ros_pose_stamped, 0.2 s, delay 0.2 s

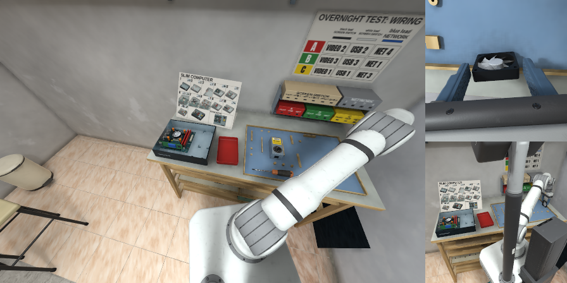R 348 -648 914, 0 1 -100, 98 -18 -1, 70. Base. Camera 0 140 1536, 64 -8 -76, -12 -99 0
pose: {position: {x: 0.3482, y: -0.6483, z: 0.9145}, orientation: {x: -0.767, y: -0.642, z: -0.001, w: 0.005}}
gripper: {position: 0.0697}
base: {forward: 0.0000, left: 0.0000, turn_left: 0.000}

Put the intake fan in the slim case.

pose: {position: {x: 0.3481, y: -0.6480, z: 0.9143}, orientation: {x: -0.767, y: -0.642, z: -0.001, w: 0.005}}
gripper: {position: 0.0201}
